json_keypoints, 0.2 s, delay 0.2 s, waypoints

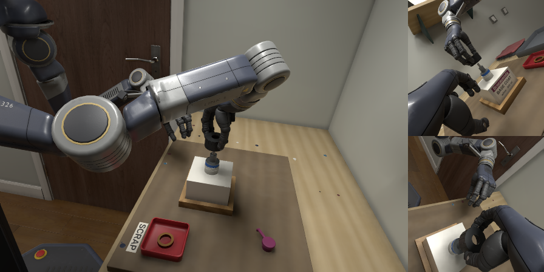R 592 -39 196, 0 0 -100, -37 93 0, 42, tips 15 19 124, 24 75 125, 7 76 125, -10 43 56, -22 42 51. L 504 96 125, 38 -43 -82, -53 62 -57, 51, tips 14 -14 124, 24 -79 125, 6 -79 125, -10 -40 66, -21 -39 59. Base. Camera 500 -583 514, 10 86 -49, 99 -7 8
{"right": {"points": [592.3, -39.0, 315.5, 603.8, -67.5, 195.5, 580.9, -10.3, 195.5], "thumb": [15.3, 18.8, 124.0], "index": [23.5, 75.2, 125.2], "middle": [6.6, 75.6, 124.9], "ring": [-10.0, 43.3, 55.6], "little": [-21.9, 41.6, 50.5]}, "left": {"points": [459.0, 147.9, 223.3, 485.6, 118.0, 104.8, 523.3, 74.2, 145.3], "thumb": [14.5, -13.7, 124.3], "index": [23.6, -79.2, 125.5], "middle": [6.0, -79.3, 125.1], "ring": [-10.0, -40.4, 66.0], "little": [-21.2, -39.4, 59.1]}, "base": [0.0, 0.0, 0.000]}

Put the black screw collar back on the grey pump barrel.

{"right": {"points": [592.1, -40.5, 311.3, 601.0, -62.5, 191.3, 583.3, -18.4, 191.3], "thumb": [17.3, 41.8, 119.0], "index": [22.5, 64.2, 123.2], "middle": [5.6, 64.6, 121.9], "ring": [-10.2, 43.5, 55.5], "little": [-21.2, 40.8, 51.0]}, "left": {"points": [460.2, 146.6, 224.3, 485.8, 118.0, 105.2, 523.4, 73.2, 145.1], "thumb": [14.6, -13.5, 124.6], "index": [23.9, -79.3, 125.9], "middle": [5.3, -79.3, 125.6], "ring": [-10.0, -40.6, 65.8], "little": [-20.9, -39.4, 59.1]}, "base": [0.0, 0.1, 0.000]}
